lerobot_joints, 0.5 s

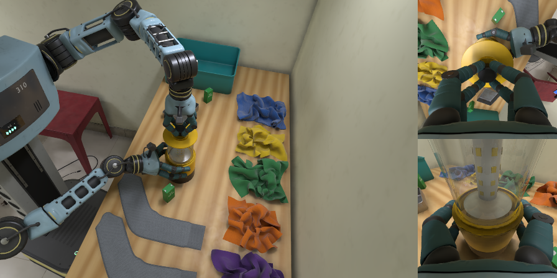R joints 47 12 -74 92 -5 -33 146, 540 168 75, 68 68 -26, 71 -71 0, 97, tips 19 -56 131, 19 58 131, -19 57 132, -19 -56 132. L joints 121 29 -113 73 117 -92 63, 544 171 231, 0 0 -100, -92 -40 0, 6, tips 19 11 130, 19 -12 130, -19 -11 130, -19 11 130. Torso joints 621. Base. Camera 796 -346 847, -19 63 -75, 92 38 8
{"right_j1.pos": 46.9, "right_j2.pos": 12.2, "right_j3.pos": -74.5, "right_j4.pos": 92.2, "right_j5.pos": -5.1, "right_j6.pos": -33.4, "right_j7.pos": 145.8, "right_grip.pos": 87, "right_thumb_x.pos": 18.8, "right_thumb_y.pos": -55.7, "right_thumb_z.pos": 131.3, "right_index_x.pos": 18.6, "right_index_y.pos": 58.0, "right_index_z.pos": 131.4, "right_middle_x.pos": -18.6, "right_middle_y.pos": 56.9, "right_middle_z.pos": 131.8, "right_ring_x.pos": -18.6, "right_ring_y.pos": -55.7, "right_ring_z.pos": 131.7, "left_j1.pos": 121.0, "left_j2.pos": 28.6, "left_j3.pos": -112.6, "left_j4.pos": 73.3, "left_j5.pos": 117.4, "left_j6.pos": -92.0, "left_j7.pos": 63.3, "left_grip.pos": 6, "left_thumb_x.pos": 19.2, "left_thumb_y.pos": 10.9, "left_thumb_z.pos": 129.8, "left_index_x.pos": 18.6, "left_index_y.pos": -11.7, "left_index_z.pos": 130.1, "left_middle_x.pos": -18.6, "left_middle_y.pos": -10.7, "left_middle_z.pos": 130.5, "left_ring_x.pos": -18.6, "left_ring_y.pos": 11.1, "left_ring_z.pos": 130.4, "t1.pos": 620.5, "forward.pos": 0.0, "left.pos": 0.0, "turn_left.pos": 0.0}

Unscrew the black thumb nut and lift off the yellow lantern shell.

{"right_j1.pos": 46.3, "right_j2.pos": 12.1, "right_j3.pos": -74.3, "right_j4.pos": 91.8, "right_j5.pos": -5.8, "right_j6.pos": -32.9, "right_j7.pos": 146.2, "right_grip.pos": 74, "right_thumb_x.pos": 18.6, "right_thumb_y.pos": -21.7, "right_thumb_z.pos": 131.3, "right_index_x.pos": 19.6, "right_index_y.pos": 9.9, "right_index_z.pos": 129.5, "right_middle_x.pos": -18.6, "right_middle_y.pos": 10.8, "right_middle_z.pos": 128.8, "right_ring_x.pos": -18.6, "right_ring_y.pos": -12.8, "right_ring_z.pos": 128.8, "left_j1.pos": 126.3, "left_j2.pos": 26.4, "left_j3.pos": -121.3, "left_j4.pos": 73.4, "left_j5.pos": 124.3, "left_j6.pos": -87.8, "left_j7.pos": 136.3, "left_grip.pos": 0, "left_thumb_x.pos": 18.6, "left_thumb_y.pos": 3.7, "left_thumb_z.pos": 126.7, "left_index_x.pos": 18.6, "left_index_y.pos": 0.2, "left_index_z.pos": 124.8, "left_middle_x.pos": -18.6, "left_middle_y.pos": 2.6, "left_middle_z.pos": 124.4, "left_ring_x.pos": -18.6, "left_ring_y.pos": -1.5, "left_ring_z.pos": 125.2, "t1.pos": 620.6, "forward.pos": 0.1, "left.pos": 0.0, "turn_left.pos": 0.0}
